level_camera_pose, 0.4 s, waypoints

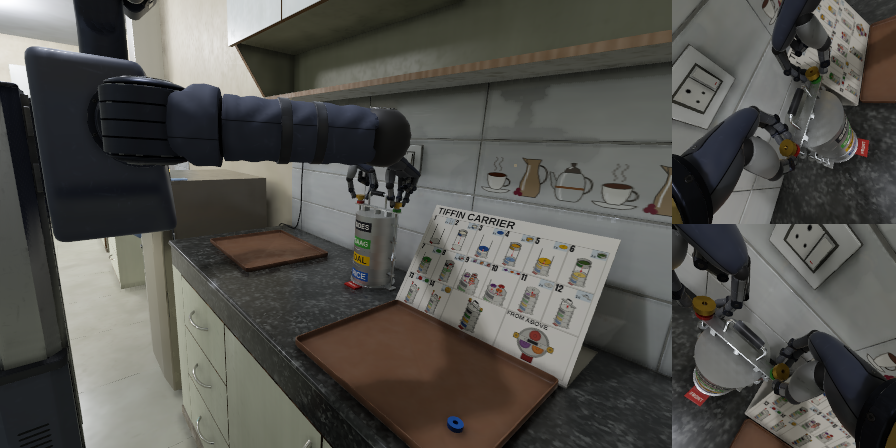R 177 156 949, 0 100 -1, 69 1 72, 25, tips 14 28 124, 24 67 125, 5 68 125, -10 43 56, -22 42 51. L 85 157 1074, 0 100 0, -99 0 14, 26, tips 16 -26 124, 25 -68 125, 7 -66 124, -10 -42 57, -22 -42 51. Base. Camera 426, 1 23 97, 100 -4 0
R544539487500600499569501572025t500500500i500500500m500500500r500500500l500500500 L521539518500600500401500514026t500500500i500500500m500500500r500500500l500500500 B500500500

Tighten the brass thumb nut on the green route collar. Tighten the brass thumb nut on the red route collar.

R545539487500600500507500600024i500499500r500499501 L521539518500600500410500456028t499501500i499499500m500499500r500501507l501503506
